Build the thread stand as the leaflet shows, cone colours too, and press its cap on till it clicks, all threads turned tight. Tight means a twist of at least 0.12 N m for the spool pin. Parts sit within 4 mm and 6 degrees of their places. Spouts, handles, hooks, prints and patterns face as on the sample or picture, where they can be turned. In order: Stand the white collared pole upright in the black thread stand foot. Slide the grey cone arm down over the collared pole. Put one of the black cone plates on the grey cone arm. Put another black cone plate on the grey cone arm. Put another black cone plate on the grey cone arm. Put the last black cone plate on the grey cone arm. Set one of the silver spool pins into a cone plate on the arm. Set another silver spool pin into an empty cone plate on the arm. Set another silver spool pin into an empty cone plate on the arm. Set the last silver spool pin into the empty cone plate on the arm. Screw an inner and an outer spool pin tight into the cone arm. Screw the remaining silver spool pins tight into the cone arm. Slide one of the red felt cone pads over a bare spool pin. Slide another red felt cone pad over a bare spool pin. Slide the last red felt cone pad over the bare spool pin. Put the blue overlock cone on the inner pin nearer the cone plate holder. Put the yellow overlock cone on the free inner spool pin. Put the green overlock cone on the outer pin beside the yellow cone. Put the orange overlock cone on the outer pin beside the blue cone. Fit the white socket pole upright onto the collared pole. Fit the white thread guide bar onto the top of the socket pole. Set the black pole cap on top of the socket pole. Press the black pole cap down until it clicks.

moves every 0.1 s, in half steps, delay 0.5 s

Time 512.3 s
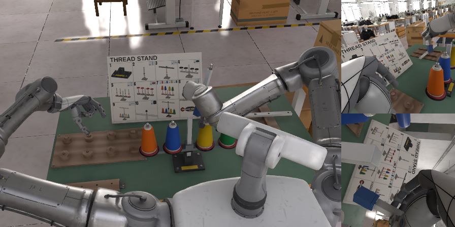C540 R523691506545549575415498552010t517539633i526565635m507565634r489546560e606633462 L431696474547587489453514413047t512492634i516406636m507453580r489457572e386647372

R494458442515458498500t501529487
R494476452513464498500t501529487e547506489
R497504470507476500500t501529487e528520501
R500526488504490500500t501529487e506530513
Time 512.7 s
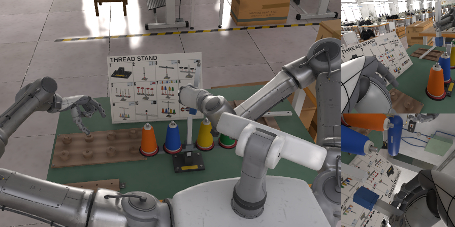C540 R517676490518531593402499519010t517539633i526565635m507565634r489546560e614626457 L431696474547587489453514413047t512492634i516406636m507453580r489457572e386647372

R499524497t501529487
R501510498t501529487
Rt501529487
Rt501529487m499486494
